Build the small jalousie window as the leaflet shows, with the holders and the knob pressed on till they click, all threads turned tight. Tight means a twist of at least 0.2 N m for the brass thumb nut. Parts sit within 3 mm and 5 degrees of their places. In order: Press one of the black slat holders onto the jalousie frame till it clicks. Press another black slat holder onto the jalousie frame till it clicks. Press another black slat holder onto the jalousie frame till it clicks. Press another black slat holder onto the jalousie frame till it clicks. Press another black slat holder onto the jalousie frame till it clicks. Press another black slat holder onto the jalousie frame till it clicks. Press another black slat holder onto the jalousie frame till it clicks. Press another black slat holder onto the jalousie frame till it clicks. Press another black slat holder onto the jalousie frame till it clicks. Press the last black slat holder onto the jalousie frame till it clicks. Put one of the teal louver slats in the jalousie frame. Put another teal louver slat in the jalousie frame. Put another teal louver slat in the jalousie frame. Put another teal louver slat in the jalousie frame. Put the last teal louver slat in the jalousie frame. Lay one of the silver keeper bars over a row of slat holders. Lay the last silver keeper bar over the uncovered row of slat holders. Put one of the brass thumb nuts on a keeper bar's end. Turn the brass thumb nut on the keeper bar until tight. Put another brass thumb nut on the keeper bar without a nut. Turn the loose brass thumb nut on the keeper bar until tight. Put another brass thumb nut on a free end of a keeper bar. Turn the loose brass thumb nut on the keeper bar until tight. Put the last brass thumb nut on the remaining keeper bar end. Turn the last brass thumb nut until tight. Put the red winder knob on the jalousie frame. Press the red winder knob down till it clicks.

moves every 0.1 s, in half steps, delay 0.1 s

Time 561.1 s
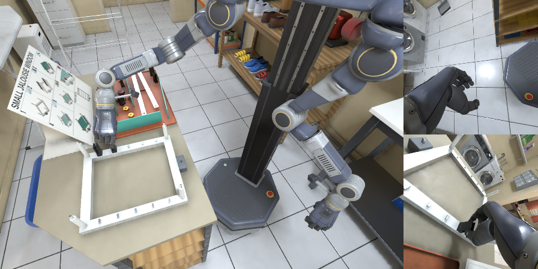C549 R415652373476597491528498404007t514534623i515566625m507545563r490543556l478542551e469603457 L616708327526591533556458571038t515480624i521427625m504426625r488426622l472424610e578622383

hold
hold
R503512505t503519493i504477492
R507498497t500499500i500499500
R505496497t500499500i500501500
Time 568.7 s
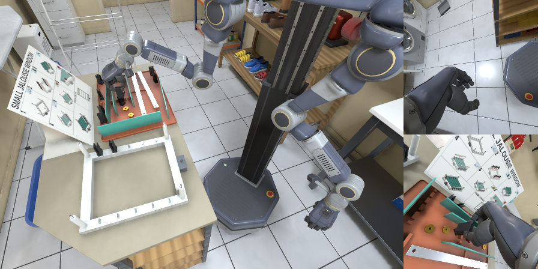C549 R410637430491597521408500461009t515529624i516561625m506545562r490542556l478542551e503626442 L616708327526591533556458571038t515480624i521427625m504426625r488426622l472424610e578622383

R542494387500408500500
R542496387498408498500
R540496387498406498500
R540496387500406498500
R539498391500410498500
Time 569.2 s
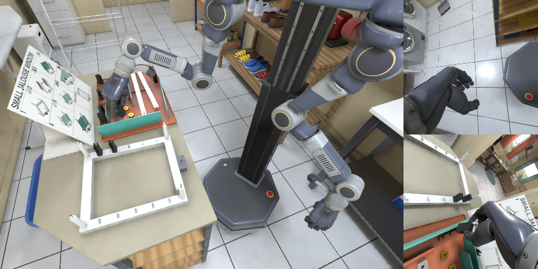C549 R420635398478597507471500404009t515529624i516561625m506545562r490542556l478542551e495623444 L616708327526591533556458571038t515480624i521427625m504426625r488426622l472424609e578622383

R536512400498418498500
R531528416498430498500
R520544448498456500500e474490496
R509552479500482500500
R503534496
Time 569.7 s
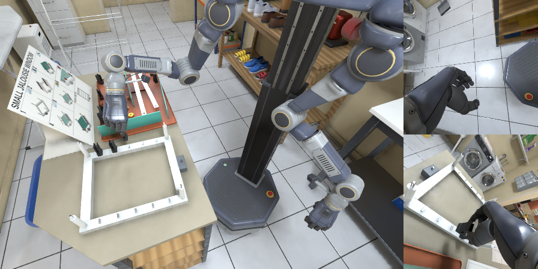C549 R428642376478597493530500405009t515529624i516561625m506545562r490542556l478542551e486619444 L616708327526591533556457571038t515480624i521427625m504426625r488426622l472424610e578622383

R502512500
hold
hold
R502498502
hold
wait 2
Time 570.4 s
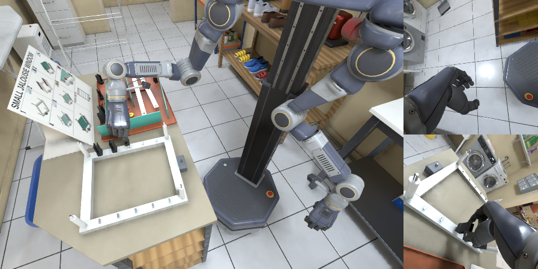C549 R428646376478597494531500405009t515529624i516561625m506545562r490542556l478542551e486620444 L616708327526591533556458571038t515480624i521427625m504426625r488426622l472424610e578622383

R504510503498502502500
R506522503497506504500
R504524503
R504518501t506539481r499501500
R502510500
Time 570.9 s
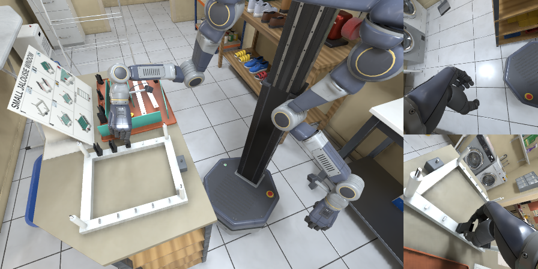C549 R428650376477597493528500404009t515529624i515561625m506545562r490542556l478542551e490622443 L616708327526591533556458571038t515480624i521427625m504426625r488426622l472424610e578622383

hold
hold
R502510502
R502516502
R501520504
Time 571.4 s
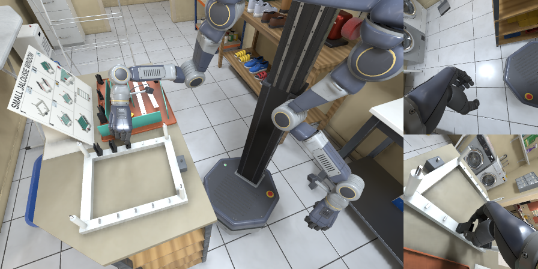C549 R428651376476597493528499404009t515530624i515562625m506545562r489543556l478542551e491622443 L616708327526591533556458571038t515480624i521427625m504426625r488426622l472424610e578622383

R501524506
R498528512
R496528516t505538481i508461478
R498528516
hold
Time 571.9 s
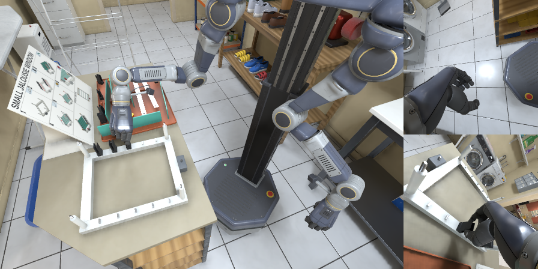C549 R428652377475597491528498404007t514533623i515565625m506545562r489543556l478542551e492622443 L616708327526591533556458571038t515480624i521427625m504426625r488426622l472424610e578622383

hold
hold
R501510504t503518493i504476492
R502498498t500499500i500499500
R502496498t500499500i500501500
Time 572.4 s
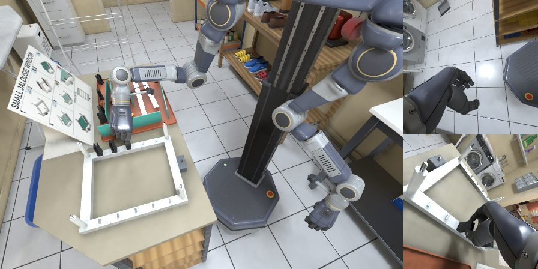C549 R428652377477597492528499404009t514532623i515566625m506545562r489543556l478542551e492622443 L616708327526591533556458571038t515480624i521427625m504426625r488426622l472424610e578622383

R504494501t500498500i500503500
R504492501t500498500i500503500
R504486499t500491500i500507500m500499503r500499502l500499501
R502460500t501491501m500499506r500500504l501497503
R500436510500504500500i500503500r500499504l501498505
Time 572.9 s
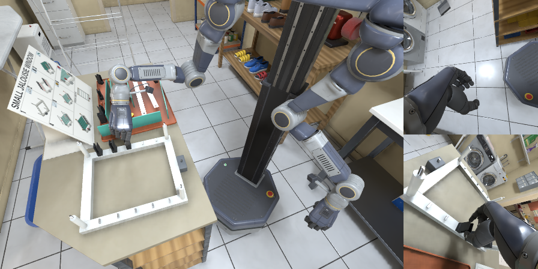C549 R428648377477597493528500404020t514524623i515573626m506544565r490542558l478541552e490622443 L616708327526591533556458571038t515480624i521427625m504426625r488426622l472424609e578622383

R503436545500514500500m500500506r501497505e501496518
R504450582500528500500m500500506r501498504l500500502
R505476610500538500500r500499504l500501503
R505496626500542498500m500500502r500501503
R502504630500544498500m500500502r500500502l500500503e564520480
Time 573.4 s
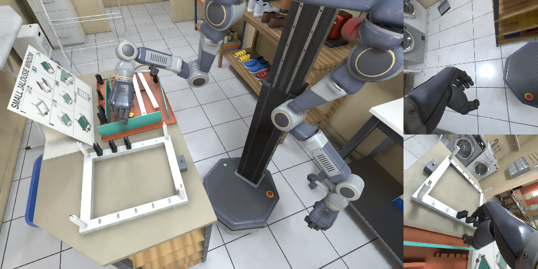C549 R428637396476597498505499400023t515521624i515574626m506544573r490540564l478540557e496623446 L616708327526591533556458571038t515480624i521427625m504426625r488426622l472424610e578622383

R500506630500546500500r500500502e551518461
R502508632502546498500e535514459
R504508632502544498500e519508469
R502506632500544498500e505502481
R502506632500546498500e497500491
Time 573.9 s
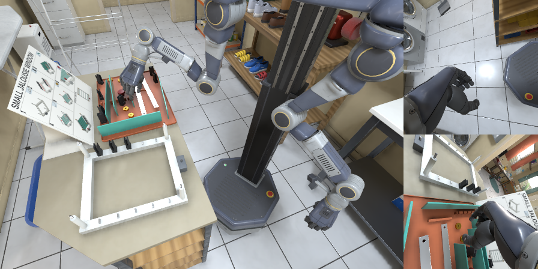C549 R429639436479597508459499409023t515520624i515574626m507544574r490540566l478539559e508627437 L616708327526591533556458571038t515480624i521427625m504426625r488426622l472424609e578622383

R501506634502546500500e488498500
R501506634502544500500e481498505
R500506630500544498500e474494512
R500506632500546498500e469492517
R502504632502546500500e466490521
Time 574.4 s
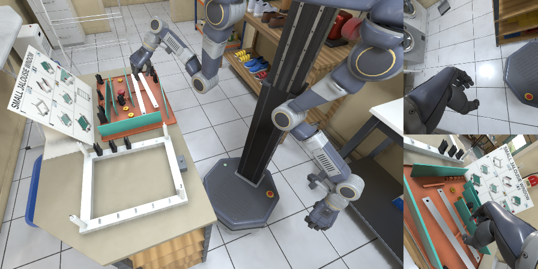C549 R429641469484598515428499431023t515520624i515574626m507544574r490540566l478539559e504626438 L616708327526591533556458571038t515480624i521427625m504426625r488426622l472424610e578622383

R502504632502544500500e460486524
R500504630500544500500e457482530
R499506621502542500500e459480530
R500514591502532500500e467484519
R499522557502520500500e480490509
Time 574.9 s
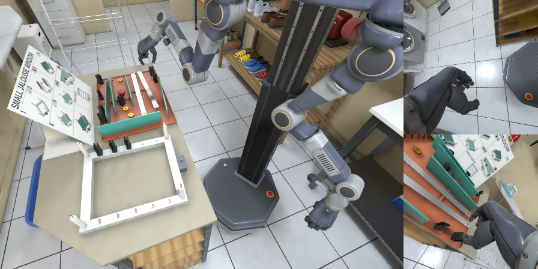C549 R429643504492598520406499465023t515520624i515574626m507544574r490540566l478539559e493622446 L616708327526591533556458571038t515480624i521427625m504426625r488426622l472424610e578622383

R500514526502510500500
hold
hold
R500500498
hold
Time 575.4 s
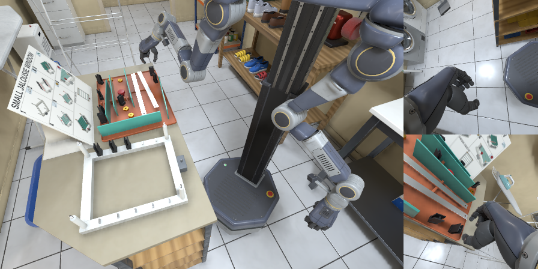C549 R429646509493598521404500472023t515520624i515574626m507544574r490540566l478539559e491621447 L616708327526591533556458571038t515480624i521427625m504426625r488426622l472424610e578622383

hold
hold
R504520499500498500500
R507542497502494500500
R507548497
R504540499
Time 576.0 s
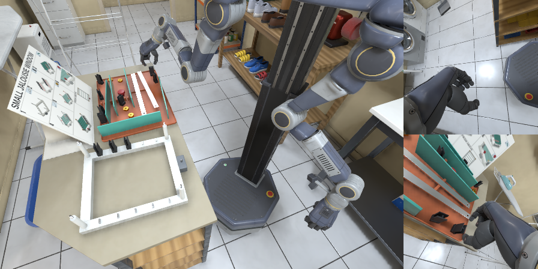C549 R430652509493597521405500469023t515520624i515574626m507544574r490540566l478539559e493622446 L616708327526591533556458571038t515480624i521427625m504426625r488426622l472424609e578622383

R502522500
hold
hold
hold
Rt500504501i500494500
hold
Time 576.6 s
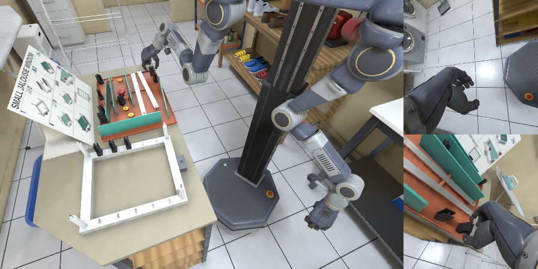C549 R430656509493597522405500469023t515521624i515574626m507544574r490540566l478539559e493622445 L616708327526591533556458571038t515480624i521427625m504426625r488426622l472424610e578622383

Rt500504500i500493499
Rt500506500i500493500
Rt500506500
Ri500495500
Rt500503499
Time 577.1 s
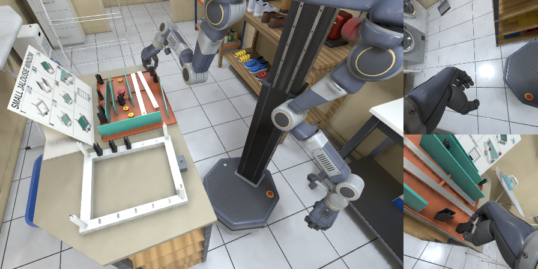C549 R430656509493597522405500469012t515527625i515565626m507544574r490540566l478539559e493622445 L616708327526591533556458571038t515480624i521427625m504426625r488426622l472424610e578622383

Rt501510497i502488496m500500498r500500498l501500499
Rt502518494i503482493m500500497r500500497l501500497
Rt502520494i504480493
Rt502521493m500500497r500500497
Rm500500497r500500497l501500498
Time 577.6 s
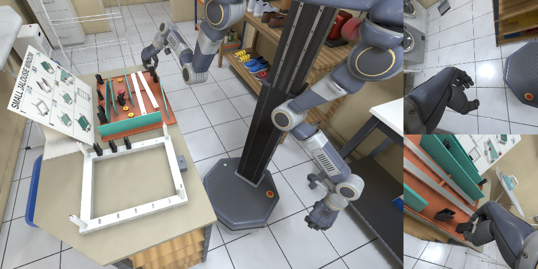C549 R430656509493597522405500469010t515529624i517563625m507544571r490540563l479540556e493622445 L616708327526591533556458571038t515480624i521427625m504426625r488426622l472424610e578622383

Rt502520494i502481493m500500497l501501498
Rm500500497r500500497l500501498
hold
R502482500t504529489i504471487m500500497r500500497l500500498
R502450498t506538482i507462480m500500497
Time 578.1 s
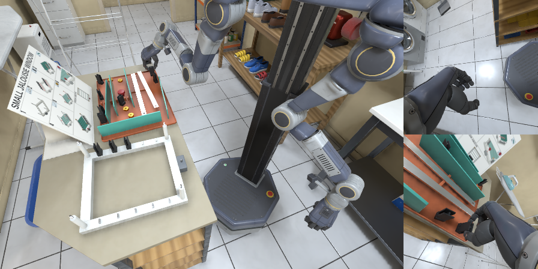C549 R430655509493597522405500469009t515529624i516563625m507544567r490540559l479541554e493622445 L616708327526591533556458571038t515480624i521427625m504426625r488426622l472424610e578622383

R504424490500498500500t506539481i507462479m500500497r500501498l500501498
R506412477500492500500t506540481i507462479m500500497
R508424447500480500500t506539481m500501498r500501499l500501499
R510454407500468498500
R513480381498458498500r499501499
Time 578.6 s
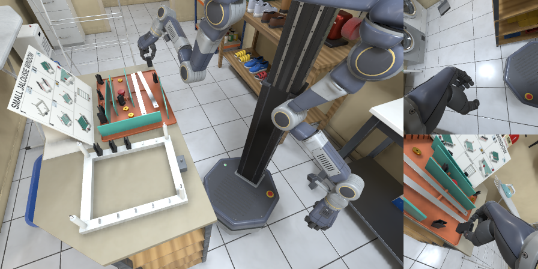C549 R431636497490597521410500456009t515530624i515562625m507545563r491541557l478542552e492622445 L616708327526591533556458571038t515480624i521427625m504426625r488426622l472424610e578622383

R514492373498454500500
R514496371498454500500
R516500371498454500500r500501499l500500499
R516500371498454500500
R514500371498454500500
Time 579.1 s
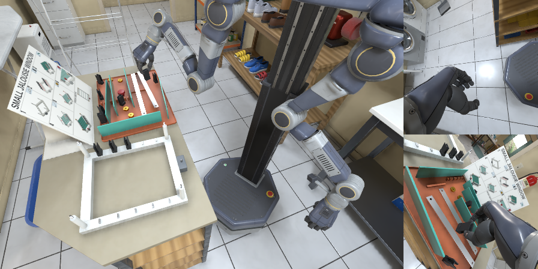C549 R434635462483597515437501422009t515530624i515562625m507545563r490542556l478542551e502626434 L616708327526591533556458571038t515480624i521427625m504426625r488426622l472424610e578622383

R514498371498454500500
R514498373498454500500
R514498373498454500500
R514498373498454500500
R514498373498454502500
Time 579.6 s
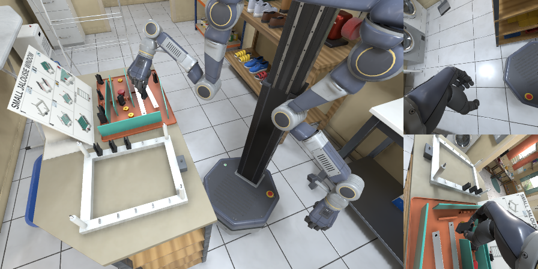C549 R437635426479597506476501403009t515530624i515562625m507545563r490542556l478542551e508628429 L616708327526591533556458571038t515480624i521427625m504426625r488426622l472424610e578622383

R513498375498454502500
R513498375498456500500
R511498374500456500500
R510508382500458500500
R510522396498462500500
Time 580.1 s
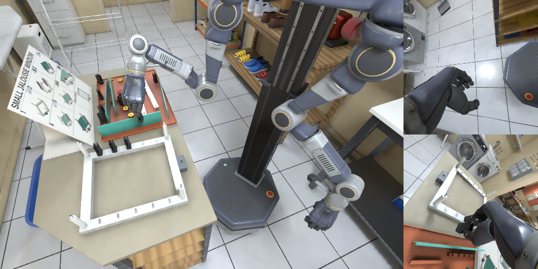C549 R440635394478597498514501401009t515530624i515562625m507545563r490542556l478542551e505627428 L616708327526591533556458571038t515480624i521427625m504426625r488426622l472424610e578622383

R508538424498472502500
R506552464498486502500
R503544492
R502522502
hold
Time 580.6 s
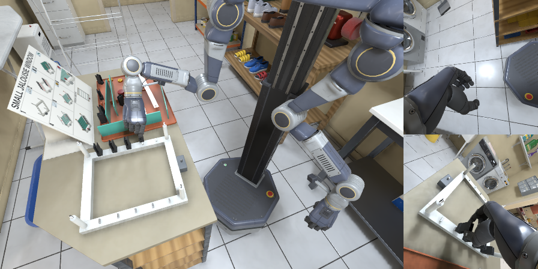C549 R441645380478597493531500405009t515530624i515562625m507545563r490542556l478542551e505627427 L616708327526591533556458571038t515480624i521427625m504426625r488426622l472424610e578622383

hold
R502498500
R502498500
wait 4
R500498502
hold
hold
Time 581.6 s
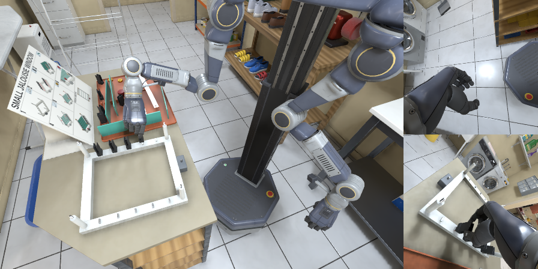C549 R441645380478597493531500405009t515530624i515562625m507545563r490542556l478542551e505627427 L616708327526591533556458571038t515480624i521427625m504426625r488426622l472424610e578622383

hold
R504512503498500502500
R503524505497502504500
R504524503
R502516500
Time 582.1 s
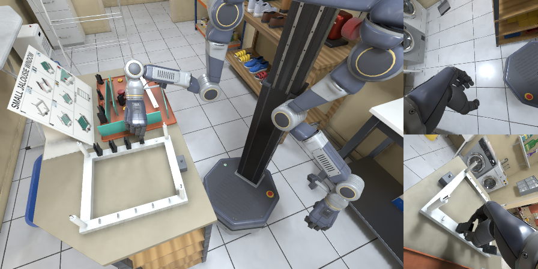C549 R441649381477597492530499404009t515530624i515562625m507545563r490542556l478542551e508628427 L616708327526591533556458571038t515480624i521427625m504426625r488426622l472424610e578622383

R502510500
hold
hold
R501510504
R501516504
R503522507
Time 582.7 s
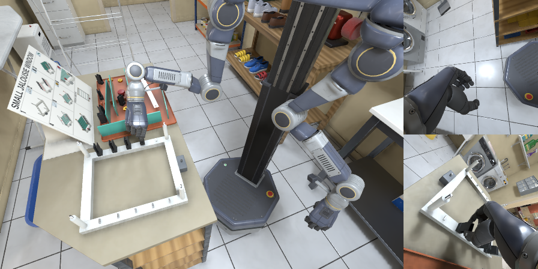C549 R441650381476597492530499405009t515530624i515562625m507545563r490542556l478542551e509628428 L616708327526591533556458571038t515480624i521427625m504426625r488426622l472424610e578622383

R501528508
R498530512
R497534518
R497530518
hold
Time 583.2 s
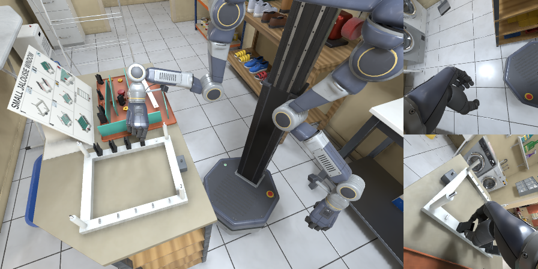C549 R441652382475596490530498405007t514533623i515566625m507545563r490542556l478542551e510628428 L616708327526591533556458571038t515480624i521427625m504426625r488426622l472424610e578622383

hold
hold
R501512506t503518493i504476492
R502500500t500499500i500499500
R502496500t500498500i500501500
